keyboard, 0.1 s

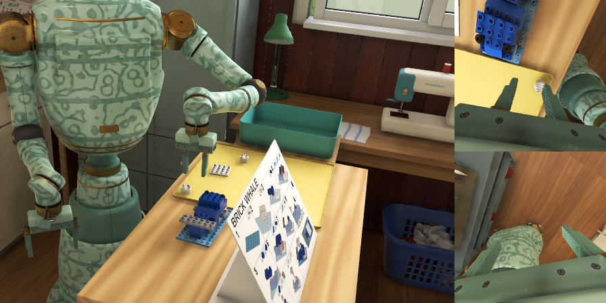R -428 866 1126, 0 100 0, -92 0 -39, 110. L -48 674 1278, 1 100 -1, -97 1 24, 45. Base. Camera 1579, 3 43 90, 100 -7 0

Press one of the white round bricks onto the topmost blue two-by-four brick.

L> a7 f11 w11 q2
